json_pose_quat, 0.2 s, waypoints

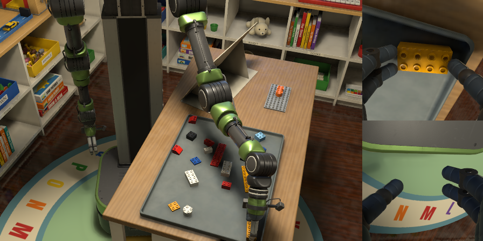R -78 -253 377, 38 8 -92, 90 19 38, 45, tips 0 -32 145, 12 30 147, -12 30 147. L 751 404 817, 0 0 -100, 98 -18 0, 58, tips 0 38 145, 12 -37 147, -12 -37 146. Base. Camera 1566 118 1989, -76 4 -65, 5 100 1
{"right": {"position": [-0.078, -0.253, 0.377], "rotation": [0.124, 0.619, 0.760, 0.152], "gripper": 0.045, "thumb": [0.000, -0.032, 0.145], "index": [0.012, 0.030, 0.147], "middle": [-0.012, 0.030, 0.147]}, "left": {"position": [0.751, 0.404, 0.817], "rotation": [0.001, 0.769, 0.639, 0.001], "gripper": 0.058, "thumb": [0.000, 0.038, 0.145], "index": [0.012, -0.037, 0.147], "middle": [-0.012, -0.037, 0.146]}, "base": [0.000, 0.000, 0.000]}

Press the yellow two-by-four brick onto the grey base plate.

{"right": {"rotation": [0.125, 0.619, 0.760, 0.152], "index": [0.012, 0.031, 0.147], "middle": [-0.012, 0.031, 0.147]}, "left": {"position": [0.741, 0.405, 0.816], "rotation": [0.000, 0.769, 0.639, 0.000], "gripper": 0.057, "thumb": [0.000, 0.038, 0.146]}}
